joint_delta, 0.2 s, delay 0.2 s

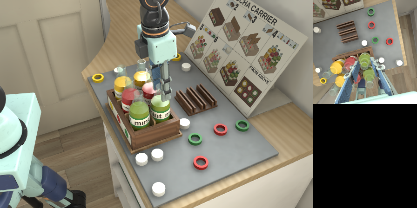R joints -35 12 -24 115 8 48 -13, 451 100 182, 9 4 -100, 32 -95 -1, 41. Torso joints 400. Base. Camera 355 -557 738, 9 73 -68, 99 -12 0

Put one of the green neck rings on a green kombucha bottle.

R497488499475490535511500
